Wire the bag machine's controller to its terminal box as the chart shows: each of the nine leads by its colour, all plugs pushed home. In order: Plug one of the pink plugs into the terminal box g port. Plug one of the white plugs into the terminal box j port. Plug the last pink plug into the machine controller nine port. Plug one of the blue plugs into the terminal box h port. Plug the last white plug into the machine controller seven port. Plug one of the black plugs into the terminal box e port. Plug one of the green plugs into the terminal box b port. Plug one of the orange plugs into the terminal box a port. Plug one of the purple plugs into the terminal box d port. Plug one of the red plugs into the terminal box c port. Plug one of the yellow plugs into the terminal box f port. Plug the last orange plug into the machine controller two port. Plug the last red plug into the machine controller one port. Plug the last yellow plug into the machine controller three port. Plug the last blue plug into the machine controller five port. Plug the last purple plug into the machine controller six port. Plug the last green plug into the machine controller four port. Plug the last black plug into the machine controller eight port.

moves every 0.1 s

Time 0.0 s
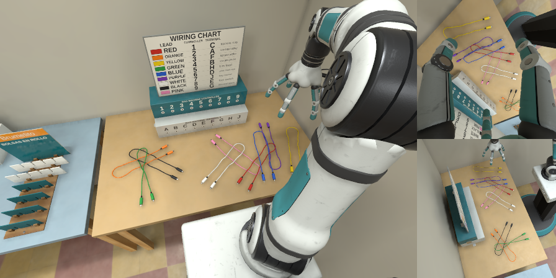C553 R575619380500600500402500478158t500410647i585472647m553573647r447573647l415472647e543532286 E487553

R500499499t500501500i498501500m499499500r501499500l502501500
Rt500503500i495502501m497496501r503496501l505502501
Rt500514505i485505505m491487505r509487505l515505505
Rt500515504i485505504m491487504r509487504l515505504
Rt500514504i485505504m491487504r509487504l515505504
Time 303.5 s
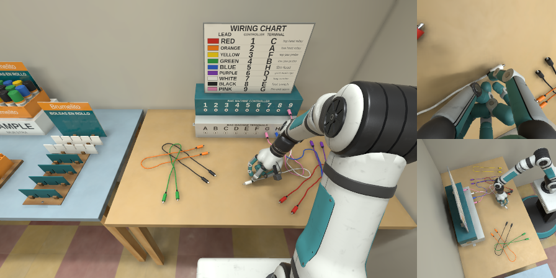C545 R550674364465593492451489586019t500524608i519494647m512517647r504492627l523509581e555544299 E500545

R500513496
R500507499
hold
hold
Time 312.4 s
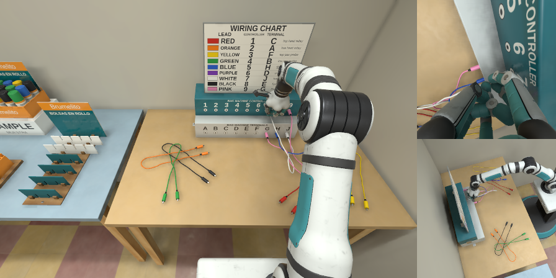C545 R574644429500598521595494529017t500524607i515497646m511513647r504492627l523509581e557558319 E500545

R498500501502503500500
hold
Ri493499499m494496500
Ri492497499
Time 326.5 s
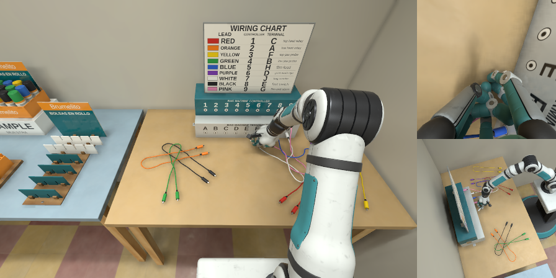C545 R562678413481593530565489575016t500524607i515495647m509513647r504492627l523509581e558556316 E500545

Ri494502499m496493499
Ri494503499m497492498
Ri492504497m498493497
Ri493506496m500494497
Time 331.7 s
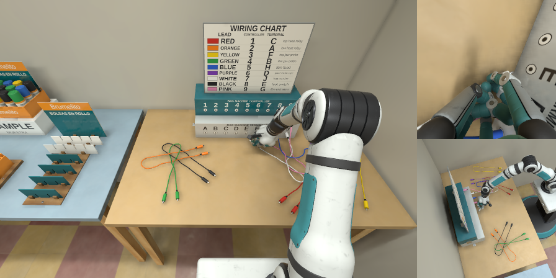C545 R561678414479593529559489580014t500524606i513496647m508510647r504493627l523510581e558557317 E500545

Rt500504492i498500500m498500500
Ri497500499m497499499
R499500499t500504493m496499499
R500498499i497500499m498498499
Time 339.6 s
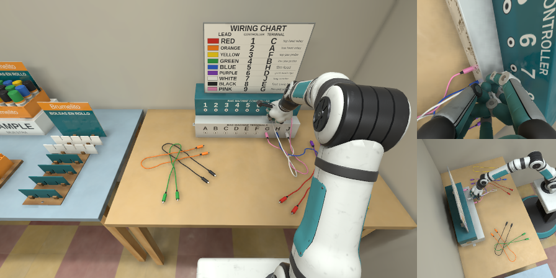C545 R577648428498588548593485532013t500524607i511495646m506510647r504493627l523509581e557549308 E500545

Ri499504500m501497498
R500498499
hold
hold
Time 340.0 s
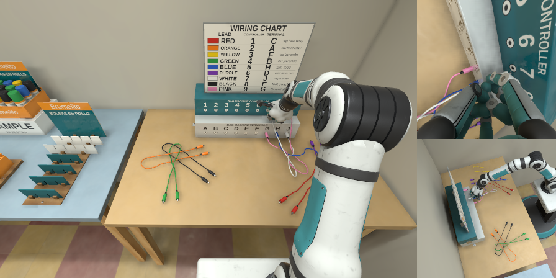C545 R576648427498588548593485532014t500524607i511496647m506511646r504493627l523509581e557549307 E500545

R500499499
hold
hold
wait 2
R500499500496500500500
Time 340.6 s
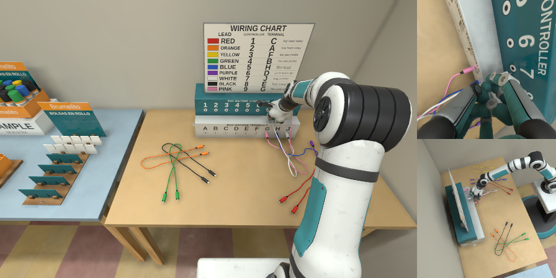C545 R576648427498588547593485533014t500524607i511496647m506511646r504492627l523509581e557549308 E500545

R499499501492500500500
R499500504492500500500
R499500504494500500500
R500499502
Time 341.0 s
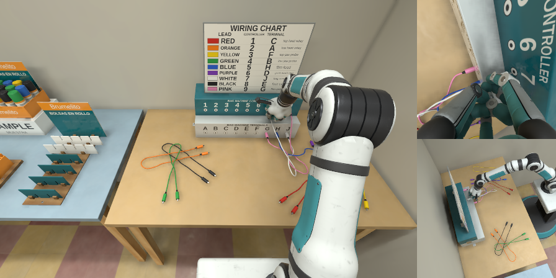C545 R576648429498593538593489534014t500524606i511496647m506511646r504493627l523509581e557553312 E500545

hold
hold
hold
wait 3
R500499501
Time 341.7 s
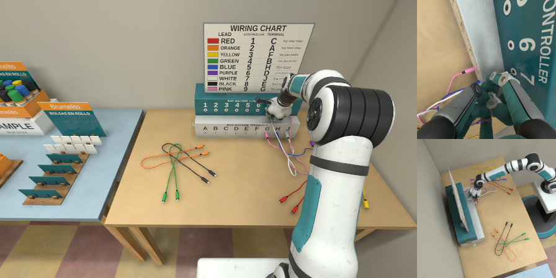C545 R576648429498593538593489534014t500524606i511496647m506510646r504493627l523509581e557553312 E500545

R500499503
hold
hold
Rt500504493i501500500m502498502
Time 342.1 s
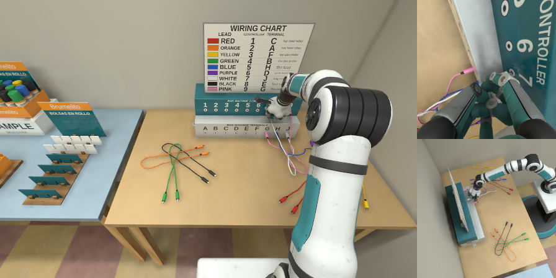C545 R576648430498593538593488534014t500524607i511496647m506511646r504493627l523509581e557553313 E500545

Rm503497502
Rt500504492i502501500m503495501
Rm504496500
Ri500504500m504496499
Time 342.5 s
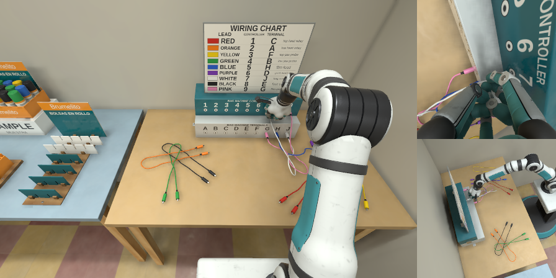C545 R576648430498593538593489534013t500524607i513494647m507509648r504493627l523509581e557553313 E500545

Rt500504493i499505499m504498499
hold
hold
R499497500498502500500
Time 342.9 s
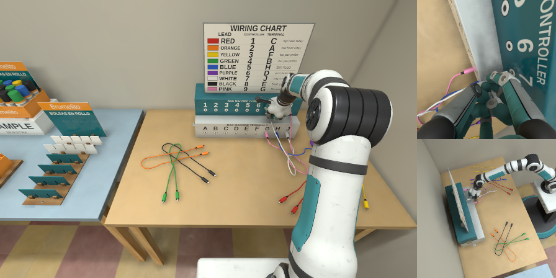C545 R576648430498593538593489534014t500524606i513495647m508510648r504493627l523509581e557553313 E500545

R498495500496503499500
R498495500496504499500
R498495500497504500500
R498494501497504500500
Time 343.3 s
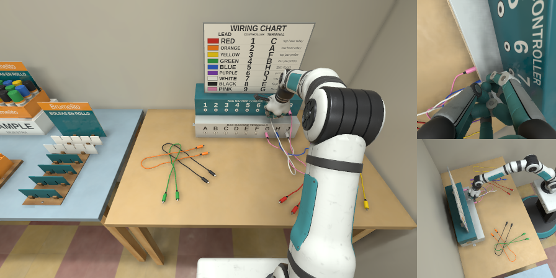C545 R575647430500595532595490529014t500524607i512495647m508511647r504493627l523509581e557555315 E500545

R498494501496504500500
R498494501496504500500
R498495501496504500500
Rt500504492i500501500m499499499
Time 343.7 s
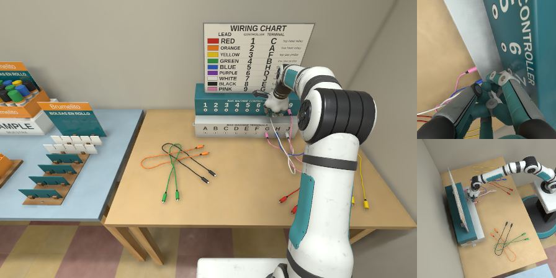C545 R574645430502597526597492524014t500524606i511495647m507511647r504493627l523509581e556557317 E500545

Ri500502500m499498499
Ri500503500m499497498
Rt500504493i501504500m500496498
Ri501505501m501495498
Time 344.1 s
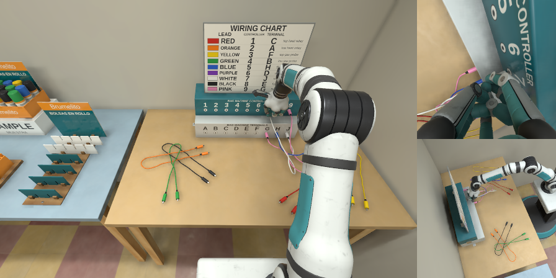C545 R574645430502597526597492524014t500524608i511495646m506511647r504492627l523509581e556557317 E500545

Ri502506501m502494498
hold
hold
R500498500
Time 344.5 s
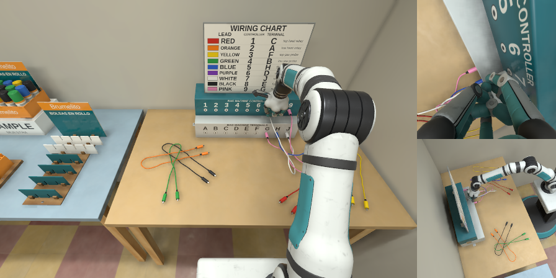C545 R574645430502597526597492524014t500524607i511496647m507511647r504493627l523509581e556557317 E500545

R500498501
R500498502
Rt500504493i502501499m501498500
R500499503i504501499m502497500
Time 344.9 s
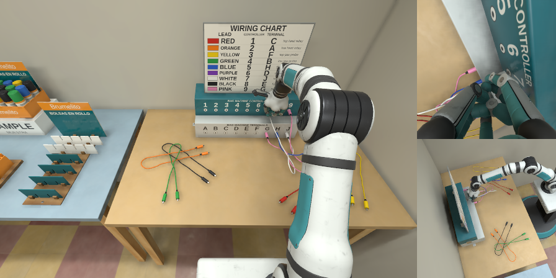C545 R574644431502597526597492524014t500524607i510495646m505511646r504493627l523509581e556557318 E500545

R500498503i507502500m504496500
Rt500504492i508504501m507496501
R501498501i509507503m510496501
Ri509509503m511497501
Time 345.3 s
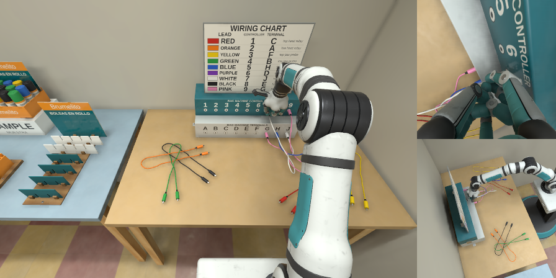C545 R574644431502597525597492524013t500524607i512494646m506509647r504493627l523509581e556558319 E500545

hold
hold
hold
hold
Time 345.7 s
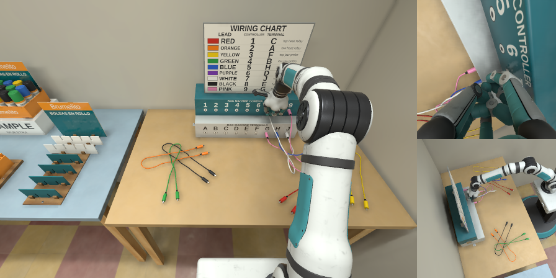C545 R574645431502597525597492524014t500524606i513494646m507511647r504493627l523509581e556558319 E500545

R501498502502500500500
R501499503503500500500t500504492i499502501m500499500
R501499503503500500500t500504492i497504500m501498499
R501498503503500500500t500504493i496506499
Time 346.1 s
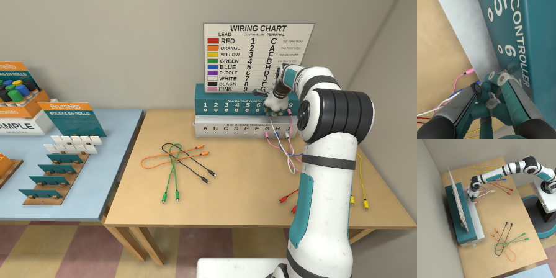C545 R574645432502596528597491524013t500524607i509494646m504511646r504493627l523509581e556557318 E500545

R501499501i499508500m505497500
Ri503510501m509496501
Ri506509502m510496502
hold
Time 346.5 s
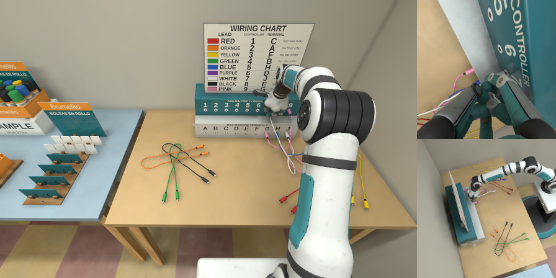C545 R574645432502596528597491524014t500524606i508496647m505512647r504493627l523509581e556557318 E500545

hold
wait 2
Ri506498501m504505501
Rm504505500
Ri506498501
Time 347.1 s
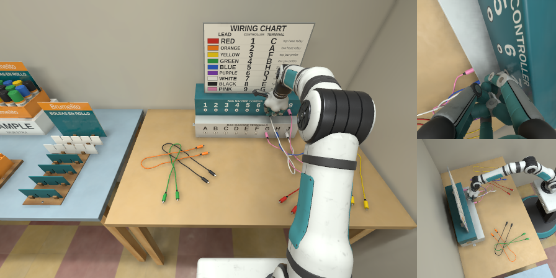C545 R574645432502596529597491523015t500524607i509494646m505513646r504493627l523509581e556557318 E500545

Rt500504492i507500500m505504500
Ri507500500m507503500
Ri507499500m505505500
Ri507498501m504505501
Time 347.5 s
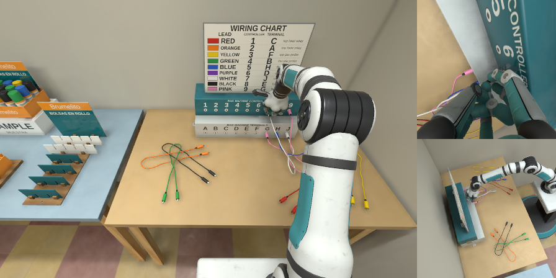C545 R574645432502596529597491523019t500524607i517493647m511518646r504493627l523509581e556557317 E500545

Rt500504493i507498500m503504501
Rm503502501
Rm502501500
Ri502500500
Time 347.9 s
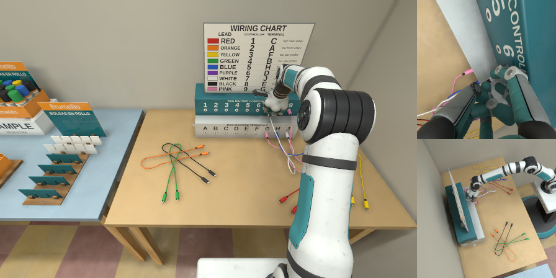C545 R574645432502596529597491523023t500523609i524492647m515521647r504492626l523509581e556557317 E500545

Rm501500499
R501499498
R501499493501497500500m501500500
R501500488502495500500
R501503489502496500500
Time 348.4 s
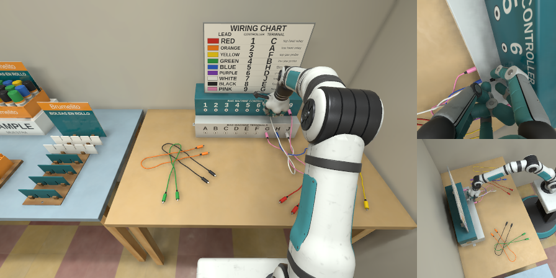C545 R574645429501595531596490528023t500524607i525492647m515521647r504492627l523509581e556555315 E500545

R500507494502499500500
R500506500
R500503504501500500500
hold
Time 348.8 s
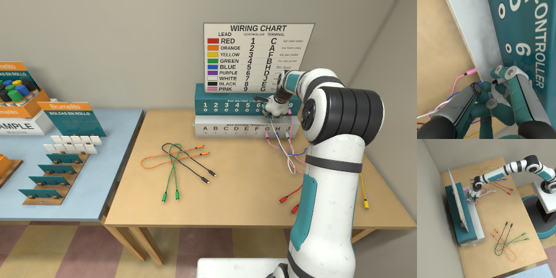C545 R574648430501595532595490528023t500524608i525492647m515522647r504492626l523509581e556555315 E500545

hold
hold
hold
Ri494502500m496494501
hold
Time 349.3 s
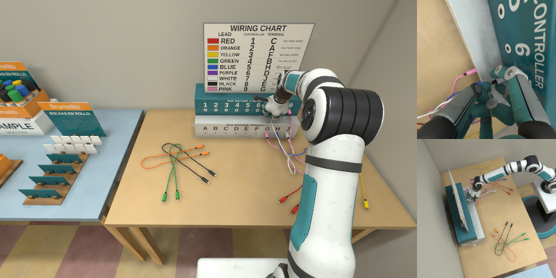C545 R574648430501595532595490528022t500524607i523492647m514520648r504492627l523509581e556555315 E500545

Ri494502500
Ri494502500m497494500
Ri494502500m497494500
Ri494502500m498493500
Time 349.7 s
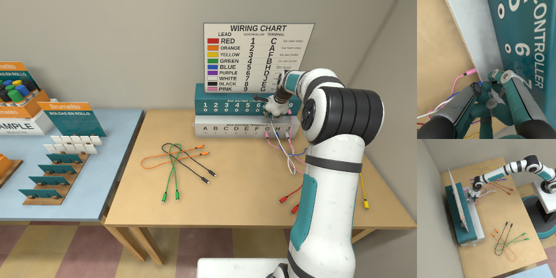C545 R574648430501595532596490528018t500524608i516494648m510515649r504492626l523509581e556555315 E500545

Ri494502500m498493500
Ri494503499m498493499
Ri494504499m499493499
Rm498491498
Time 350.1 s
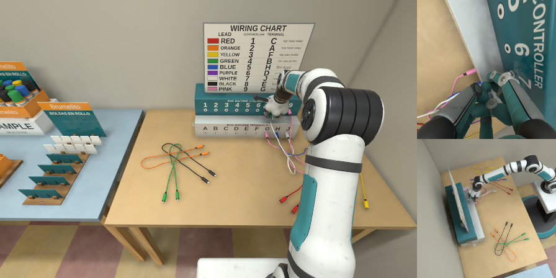C545 R574647430501595533596490528016t500524607i514494649m509513650r504492627l523509581e556555315 E500545

Ri495505499
Ri493507498m498491497
hold
hold
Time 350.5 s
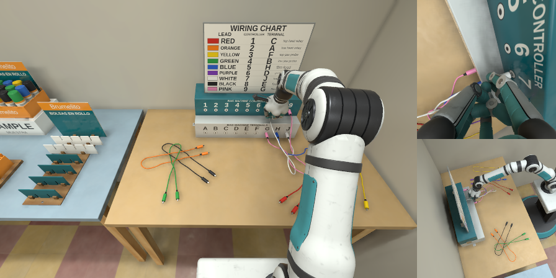C545 R574647430501595533596490528016t500524608i512495651m508513651r504492626l523509581e556555315 E500545

hold
hold
R501497502
R502495505
R502494507
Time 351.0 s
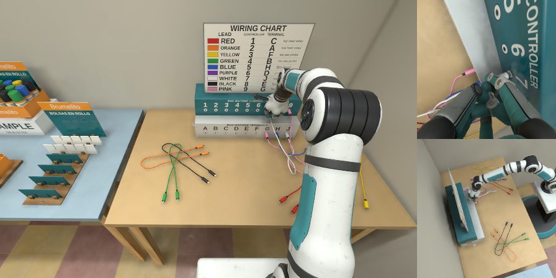C545 R574647431501595532595490528014t500524607i508494649m504512650r504493627l523509581e556555316 E500545

R502494508
R501495509i501508499m505493499
R501495511m506494500
Ri505509501m508496501
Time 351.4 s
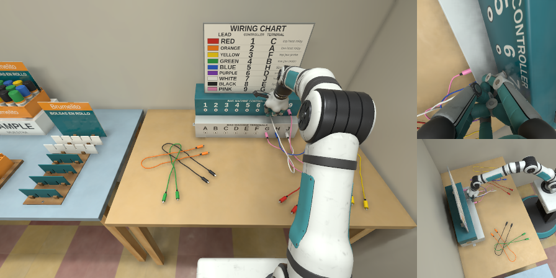C545 R575645434501595532595490528012t500524608i505492647m501510648r503491626l523509581e557557318 E500545

Ri502509500m506494499r508494488
hold
Rt500504492r508494488
hold
hold
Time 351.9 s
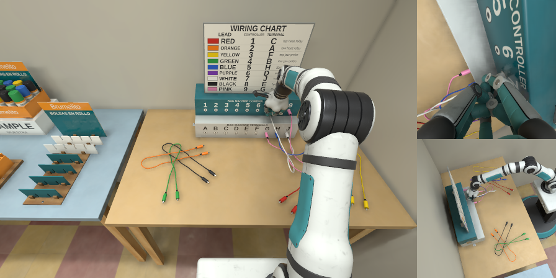C545 R575645434501595532595490528012t500524607i505492647m500510648r503492626l523509581e557558319 E500545

Rt500504493
hold
Rt500504493
hold
Rt500504493
R500498500t500504492r507494489
R500499497
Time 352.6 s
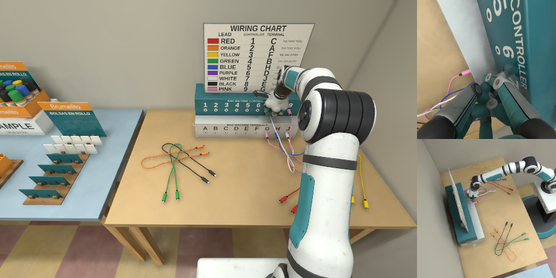C545 R574645434501595532595490528013t500524606i506493648m502511648r503492626l523510581e557557318 E500545

R500500494t500504493
R500500493i499509499m504492498
R500499493t500504493i497508497m502491497
R501499494i494507496m499490496
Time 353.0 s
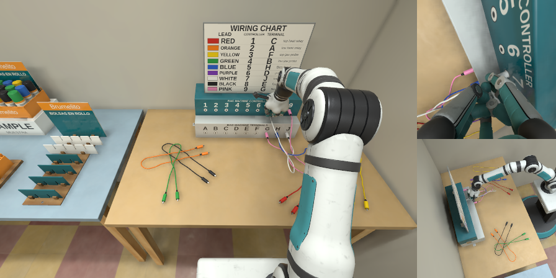C545 R574646431501595533595490528015t500524606i511495650m507512650r504493626l523510581e556555315 E500545

Rt500504492i491507495m497489495
Rl498497512
Rm495489495
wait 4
Rt500504493i507499501m505505501
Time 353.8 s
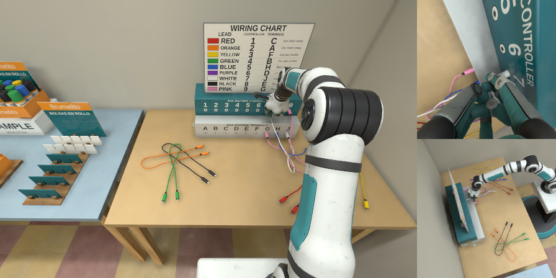C545 R574646431501594533595490528015t500524607i511495651m506512650r504492626l523509581e556555315 E500545

hold
Rt500504493m506504501
Rt500503492i507499500m505504500
Ri506498500m504505500
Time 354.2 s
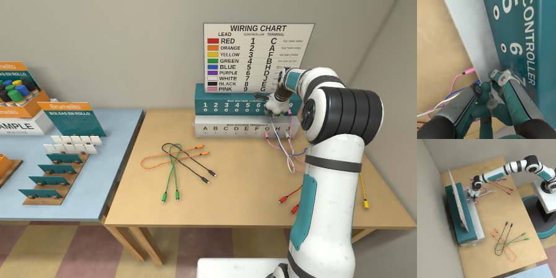C545 R574646431501595532595490528019t500524606i518493651m512517651r504493626l523510581e556555315 E500545

Rt500504493i506498500m503506500
Ri506498500m502505499
R500499499i506498500m501502499
Rt500504493i504499499m501501499
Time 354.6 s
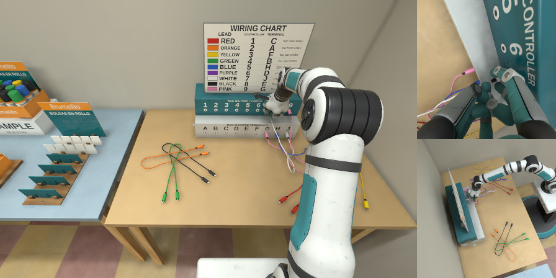C545 R574646431501595532595490528023t500524608i525491651m514521650r504492626l523509581e556555315 E500545

Ri505499499m502502499
Rm503503499
Ri503500499m503503499
R501497498i501500498m502501498
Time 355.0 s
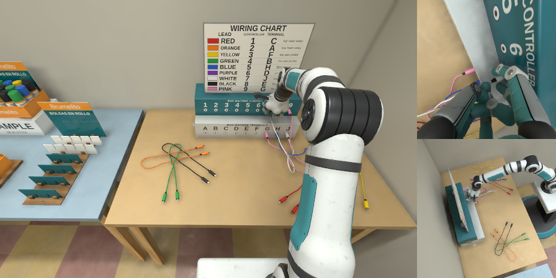C545 R574646431501595532595490528025t500524608i529490649m517524649r504492626l523509581e556555315 E500545

R500489492m500500498
R499480483499500500500i499501498m500499498
R496477470497500500500t500504493
R490481460495499500500
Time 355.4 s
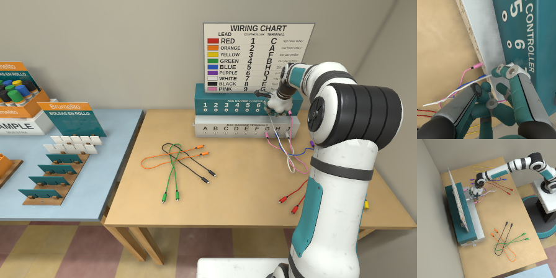C545 R573638421501595530595490528025t500524607i528491647m517523647r504492626l523509581e555550308 E500545

R476492458495499500500t500504493
R464502462496499500500
R458508466497499500500
R456510467497499501500
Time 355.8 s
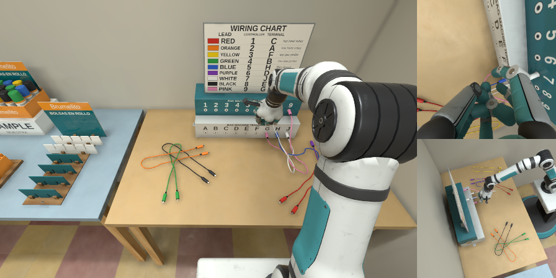C545 R557640405501597525595492530025t500524609i527491647m517523647r504492626l523509581e550542296 E500545

R456511468497499501500
R456511468497499500500
R456511469497498500500
R456511468497498501500t500504493
